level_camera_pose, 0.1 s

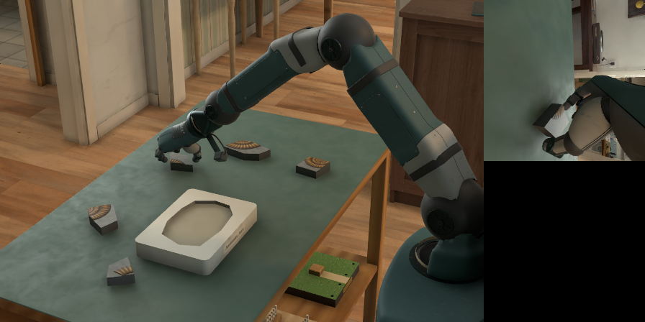R -158 860 1625, 3 81 59, -100 2 3, 37, tips 15 11 125, 15 82 125, 6 44 74. Base. Camera 882, -1 47 88, 100 2 0
R460715656503581559400502503037t500500500i500500500m500500500 B500500500

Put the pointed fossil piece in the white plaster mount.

R460716656503581559400502503037t500499500
